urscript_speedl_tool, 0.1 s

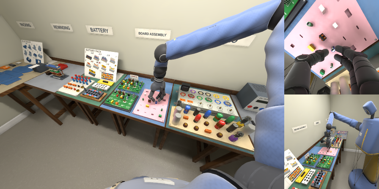R 109 537 518, 1 100 0, 91 0 42, 16, tips 0 -20 176, 15 19 178, -15 18 178. Base. Head -7 43. Camera 1424, 0 68 73, 100 0 0

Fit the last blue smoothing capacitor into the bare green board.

speedl(in_tool([-0.001, 0.003, 0.021, 0.00, 0.00, 0.00]), a=5)
rq_move(228)
set_thumb([0.000, 0.000, 0.000])
set_index([0.000, 0.000, 0.000])
set_middle([0.000, 0.000, 0.000])
set_base([0.000, 0.000, 0.00])
set_head([0.00, 0.00])
